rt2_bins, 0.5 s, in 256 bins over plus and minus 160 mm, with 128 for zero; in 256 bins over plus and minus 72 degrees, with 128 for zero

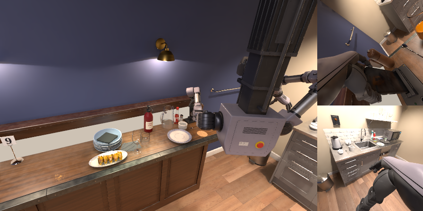R 379 -441 376, 43 -16 -89, -41 -91 -4, 96, tips 15 -12 123, 26 105 124, 5 106 125, -16 106 122, -40 102 103. L 757 163 175, 27 14 -95, -59 81 -5, 51, tips 14 0 124, 24 -86 126, 5 -45 63, -12 -43 55, -28 -41 51. Base. Camera -821 506 864, 91 1 -41, 4 -100 5

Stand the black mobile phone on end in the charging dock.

0 128 128 128 128 128 128 0 128 128 128 128 128 128 128 128 128 128 128 128 128 128 128 121 123 124 128 129 128 160 129 128 128 128 128 128 128 128 128 128 128 128 128 128 128 128 128 128
